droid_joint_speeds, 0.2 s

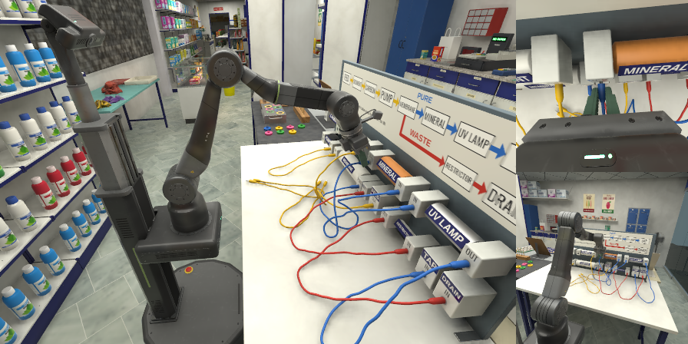R joints -2 34 67 -1 52 1, 701 -48 211, 44 0 -90, 1 -100 0, 12. Torso joints 387. Base. Camera 305 -789 635, 4 86 -51, 100 -7 -5

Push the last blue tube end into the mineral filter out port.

[0.01, 0.06, -0.09, 0.00, 0.03, -0.01, 1.00, 0.000, 0.000, 0.000, 0.00]
